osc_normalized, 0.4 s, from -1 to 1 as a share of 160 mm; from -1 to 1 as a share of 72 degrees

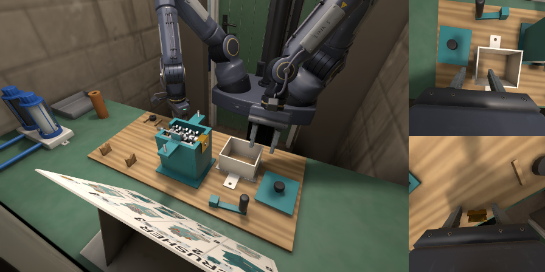R 372 -260 26, 0 0 -100, -50 -87 0, 70. L 448 94 106, 34 1 -94, 0 -100 -1, 51. Camera 917 147 513, -68 -37 -63, -46 89 -2

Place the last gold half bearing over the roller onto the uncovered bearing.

[0.004, -0.002, 0.000, 0.001, 0.002, 0.000, 0.40, 0.000, 0.000, 0.000, 0.000, 0.000, 0.000, 0.07]
